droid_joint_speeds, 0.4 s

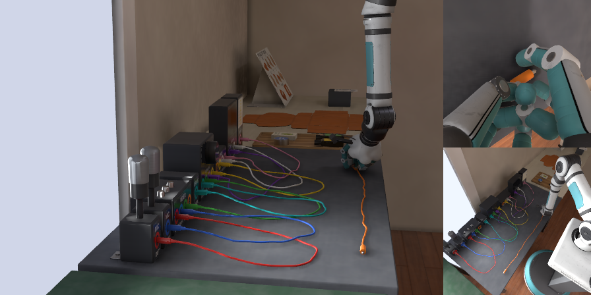R joints 37 64 120 31 -45 76, 392 -360 3, 23 -62 -75, -81 -55 20, 27, tips 0 18 126, 21 -17 146, 14 25 143, 15 -9 104, 22 9 80. Torso joints 813. Base. Camera 407 1730 519, 18 -96 -21, -98 -19 0

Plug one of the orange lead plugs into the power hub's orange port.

[0.00, -0.14, 0.12, -0.01, 0.01, -0.01, 0.73, 0.000, 0.004, -0.001, -0.003, 0.000, 0.000, 0.000, 0.000, 0.000, 0.000, 0.000, 0.000, 0.000, 0.000, 0.000, 0.000, 0.000, 0.000, 0.000]
